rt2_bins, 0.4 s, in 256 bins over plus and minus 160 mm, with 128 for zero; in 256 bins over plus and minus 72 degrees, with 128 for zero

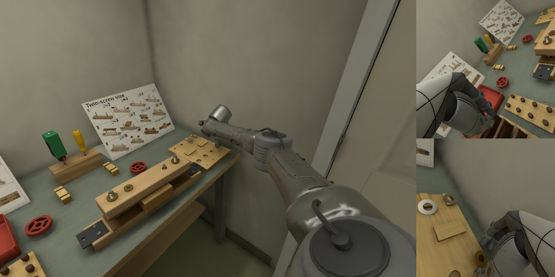R 770 -667 849, 0 0 -100, 69 -73 0, 39, tips 14 23 134, 26 78 135, 7 78 135, -10 43 71. L 573 239 1053, 0 0 -100, -94 34 0, 0, tips 18 -45 134, 26 -55 135, 6 -53 135, -11 -45 65. Base. Head -40 31. Camera 125 -59 1419, 65 -55 -52, -64 -76 0

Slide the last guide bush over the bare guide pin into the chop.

0 128 128 123 128 128 128 160 128 128 128 128 128 128 128 128 128 128 128 128 128 128 128 128 128 128 255 128 128 128 128 128 128 128 128 128 128 128 128 128 128 128 128 128
